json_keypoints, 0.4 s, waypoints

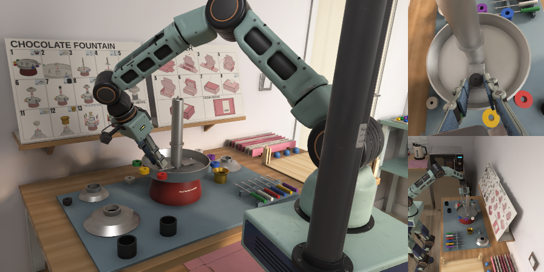R 529 204 983, 19 -53 -83, -94 -35 1, 29. Base. Camera -390 497 1358, 86 -42 -29, -42 -90 5
{"arm": {"points": [506.5, 268.0, 1082.2, 552.2, 213.0, 982.8, 506.0, 196.0, 983.2]}, "base": [0.0, 0.0, 0.000]}

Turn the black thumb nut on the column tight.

{"arm": {"points": [506.9, 248.8, 1081.7, 553.1, 193.5, 982.7, 506.9, 176.7, 982.8]}, "base": [0.1, 0.1, 0.000]}
